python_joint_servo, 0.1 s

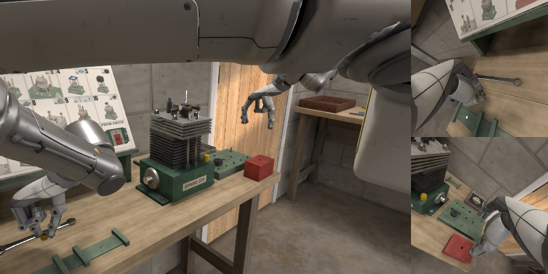R joints 89 86 -118 139 26 -53 101, 531 -297 203, 0 0 -100, 100 -1 0, 83, tips 10 1 134, 26 101 136, 7 100 135, -11 44 71. L joints 63 67 -101 112 31 -72 128, 606 375 45, 0 0 -100, -71 -70 0, 0, tips 17 -40 134, 17 -64 136, 7 -48 68, -11 -46 61. Torso joints 691. Base. Camera 42 512 422, 64 -71 -29, -73 -68 6
right.servo_j([1.559, 1.496, -2.066, 2.432, 0.457, -0.920, 1.759])
right.gripper.move(0.083)
right.move_thumb(0.010, 0.001, 0.134)
right.move_index(0.026, 0.101, 0.136)
right.move_middle(0.007, 0.100, 0.135)
right.move_ring(-0.011, 0.044, 0.071)
left.servo_j([1.098, 1.171, -1.758, 1.962, 0.543, -1.253, 2.238])
left.gripper.move(0.000)
left.move_thumb(0.017, -0.040, 0.134)
left.move_index(0.017, -0.064, 0.136)
left.move_middle(0.007, -0.048, 0.068)
left.move_ring(-0.011, -0.046, 0.061)
torso.move(0.691)
base.move(0.000, 0.000, 0.000)

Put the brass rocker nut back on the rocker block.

right.servo_j([1.558, 1.496, -2.066, 2.432, 0.456, -0.920, 1.759])
right.move_thumb(0.011, 0.002, 0.134)
right.move_index(0.026, 0.100, 0.136)
left.servo_j([1.104, 1.178, -1.755, 1.972, 0.550, -1.258, 2.233])
left.move_thumb(0.018, -0.052, 0.130)
left.move_index(0.019, -0.050, 0.132)
left.move_ring(-0.011, -0.046, 0.060)
